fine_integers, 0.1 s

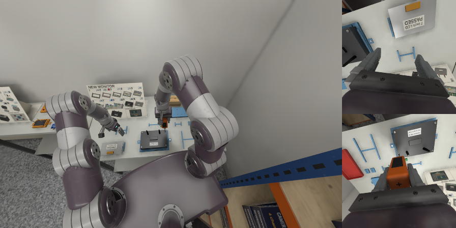R 386 -154 245, 0 0 -100, 35 94 0, 46. L 498 163 145, 0 0 -100, 70 71 0, 94. Base. Camera 9 -30 926, 50 -23 -84, -41 -91 0
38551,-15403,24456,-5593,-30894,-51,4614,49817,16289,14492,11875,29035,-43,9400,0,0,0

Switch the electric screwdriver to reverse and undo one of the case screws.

34038,-13745,24579,-5576,-30864,-54,3599,49757,16314,14485,11876,29038,-53,9400,5,5,0
